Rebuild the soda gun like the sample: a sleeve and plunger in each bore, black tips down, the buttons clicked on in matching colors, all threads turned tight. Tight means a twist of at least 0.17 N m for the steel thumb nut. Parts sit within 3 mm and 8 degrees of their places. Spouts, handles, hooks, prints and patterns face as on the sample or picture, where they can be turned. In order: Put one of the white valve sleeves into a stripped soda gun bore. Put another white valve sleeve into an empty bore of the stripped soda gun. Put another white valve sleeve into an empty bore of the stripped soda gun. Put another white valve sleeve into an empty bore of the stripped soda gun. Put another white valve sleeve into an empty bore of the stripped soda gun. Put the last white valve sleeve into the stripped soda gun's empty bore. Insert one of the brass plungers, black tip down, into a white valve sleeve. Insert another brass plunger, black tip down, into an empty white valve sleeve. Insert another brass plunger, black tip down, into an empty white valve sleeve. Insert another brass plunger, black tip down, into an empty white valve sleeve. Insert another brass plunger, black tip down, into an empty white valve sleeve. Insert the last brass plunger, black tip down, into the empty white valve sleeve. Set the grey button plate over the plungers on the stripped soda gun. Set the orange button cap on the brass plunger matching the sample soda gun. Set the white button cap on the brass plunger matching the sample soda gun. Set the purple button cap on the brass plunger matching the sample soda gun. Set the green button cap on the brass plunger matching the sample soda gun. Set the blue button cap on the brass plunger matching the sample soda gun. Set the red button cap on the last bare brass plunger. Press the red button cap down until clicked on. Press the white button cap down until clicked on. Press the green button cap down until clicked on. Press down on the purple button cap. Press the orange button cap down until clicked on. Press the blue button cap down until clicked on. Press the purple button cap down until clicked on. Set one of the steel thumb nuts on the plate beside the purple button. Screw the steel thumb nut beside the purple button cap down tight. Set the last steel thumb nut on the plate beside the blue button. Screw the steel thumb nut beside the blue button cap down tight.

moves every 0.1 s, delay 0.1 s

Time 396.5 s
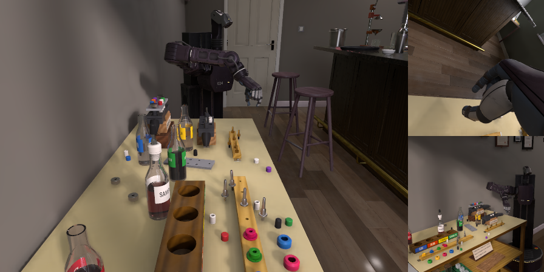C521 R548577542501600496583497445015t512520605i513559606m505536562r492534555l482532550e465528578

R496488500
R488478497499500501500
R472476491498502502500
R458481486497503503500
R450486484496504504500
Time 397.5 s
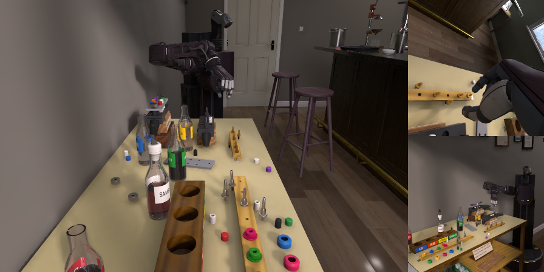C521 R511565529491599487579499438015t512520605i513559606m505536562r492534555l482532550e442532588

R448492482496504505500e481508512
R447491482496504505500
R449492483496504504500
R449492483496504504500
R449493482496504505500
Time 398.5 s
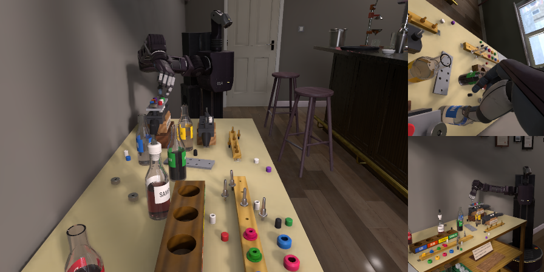C521 R454557508474593475569500428015t512520605i513559606m505536562r492534555l482532550e432538594

R449495482496504504500
R450498483495504505500
R455513484495504505500
R464529486496503505500
R477544491497502504500
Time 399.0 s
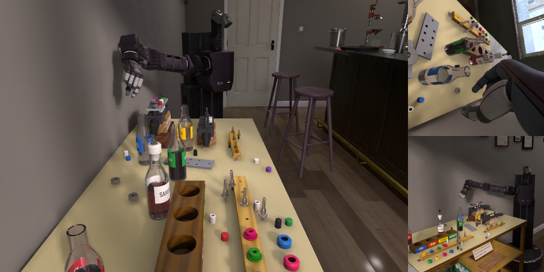C521 R427560499466589471564500423015t512520605i513559606m505536562r492534555l482532550e435537591

R490552497498502502500
R498556500
R501556501
R502557501
R501554502
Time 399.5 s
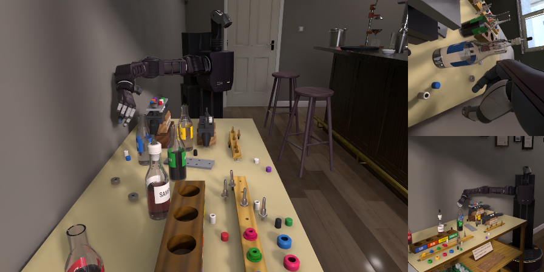C521 R423588497463588470563500422015t512520605i513559606m505536562r492534555l482532550e432548593

R501544502
R501529502e505506495
R502514502
hold
hold
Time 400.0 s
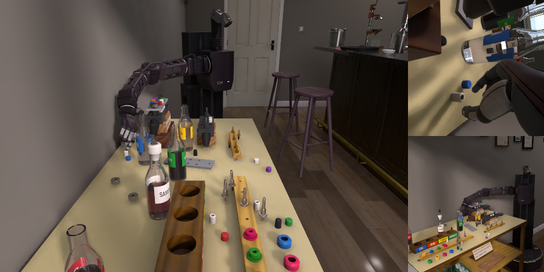C521 R423605497463588470563500422015t512520605i513559606m505536562r492534555l482532550e433551591

hold
hold
hold
R502498502
hold
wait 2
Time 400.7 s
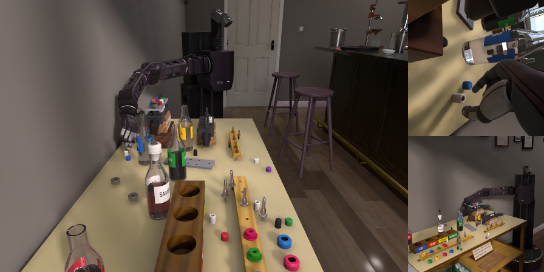C521 R423605497463588470563500422015t512520605i513559606m505536562r492534555l482532550e433551591

R502505501
R501510501
R501510501
R501507501t501506500i500494500
R501503502
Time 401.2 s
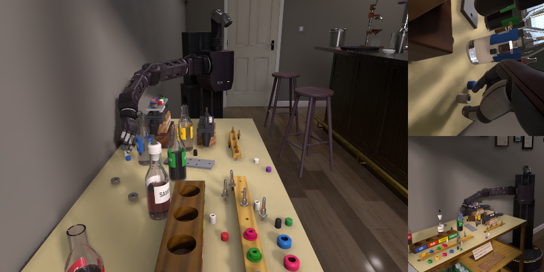C521 R423609497463588470563500422015t512520605i513559606m505536562r492534555l482532550e434553590

R501501502t500506500i500494500
Rt500505500i500493500
Rt500505500i501494500
Rt500502499i500496499
Rt501506498i501494498l500500499
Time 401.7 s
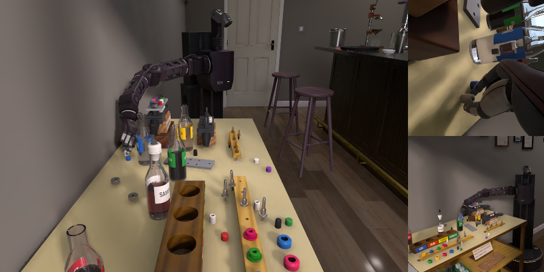C521 R423610497463588470563500422004t513527605i513551606m505536562r492534555l482532550e434553590

Rt501511496i502489496m500500498r500500498l500500498
Rt501514495i502487495m501500497
Rr500500498l501500498
Ri502487495m500500497r500500498l501501498
Rr500500498
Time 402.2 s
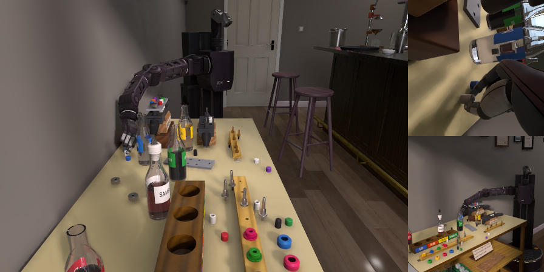C521 R423610497463588470563500422003t512528604i513550605m506536559r492534553l483532548e434553590

Rt502513496m500500497r500500498l500500498
hold
Rm500500497r500500498l500500498
hold
Rm500500498r500500498l500501498
